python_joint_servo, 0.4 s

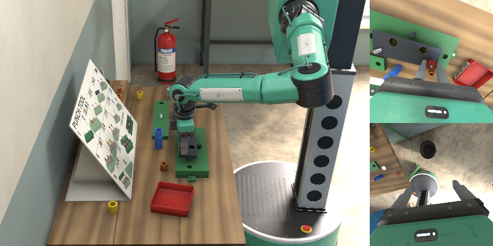R joints 113 54 -92 118 -71 98 -115, 478 -241 336, 0 0 -100, 0 -100 0, 110. L joints 32 89 -48 111 84 -75 -146, 434 535 75, 0 0 -100, -20 98 0, 26. Torso joints 651. Base. Camera 346 1793 962, 6 -84 -53, -100 -8 2
right.servo_j([1.965, 0.950, -1.606, 2.056, -1.233, 1.714, -2.015])
right.gripper.move(0.110)
left.servo_j([0.563, 1.556, -0.841, 1.930, 1.460, -1.313, -2.553])
left.gripper.move(0.026)
torso.move(0.651)
base.move(0.000, 0.000, 0.000)

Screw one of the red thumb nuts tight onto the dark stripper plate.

left.servo_j([0.557, 1.555, -0.836, 1.932, 1.459, -1.313, -2.227])
left.gripper.move(0.036)
